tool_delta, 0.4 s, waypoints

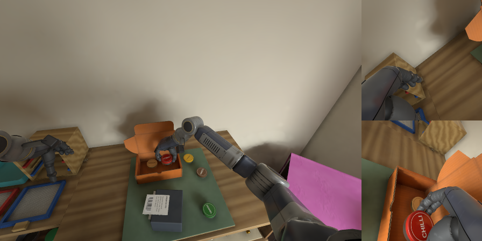R -66 533 456, 0 100 0, -98 0 22, 48, tips 15 16 124, 23 78 125, 6 79 125, -10 42 56, -22 42 51. L -414 405 322, 0 100 0, 19 0 -98, 96, tips 15 12 123, 21 -106 124, 4 -106 125, -13 -107 122, -28 -104 102. Base. Camera 644, 0 56 83, 100 0 0

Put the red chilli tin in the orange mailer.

R500500553500500500485t501514498i499492499m500493499r500500500l501500500 L500500500500500500500
